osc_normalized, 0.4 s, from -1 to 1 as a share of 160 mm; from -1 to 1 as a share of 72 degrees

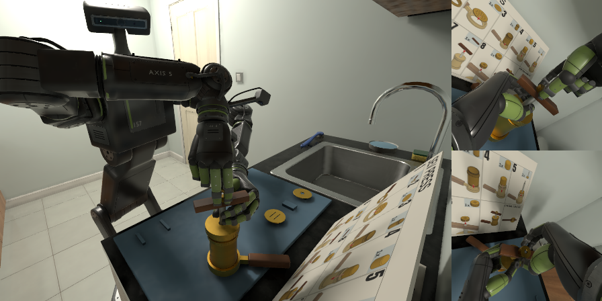R 552 -202 193, -1 0 -100, 53 -85 -1, 20, tips 12 29 123, 24 64 124, 6 65 124, -10 42 56, -22 42 51. L 554 -202 142, -8 -99 -15, -100 8 0, 5, tips 15 -34 124, 24 -54 125, 7 -55 125, -11 -43 56, -22 -41 51. Base. Camera 743 -488 420, -49 79 -37, 85 52 -3

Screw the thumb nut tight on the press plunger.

[-0.004, 0.009, 0.007, 0.000, 0.001, 0.063, 0.27, -0.005, -0.088, 0.008, 0.002, 0.073, 0.002, -0.002, 0.071, 0.005, -0.004, -0.004, 0.021, 0.003, -0.011, 0.025, 0.000, 0.000, 0.000, 0.000, 0.000, 0.000, 1.00, 0.000, 0.000, 0.000, 0.000, 0.000, 0.000, 0.000, 0.000, 0.000, 0.000, 0.000, 0.000, 0.000, 0.000, 0.000, 0.000, 0.000, 0.000]
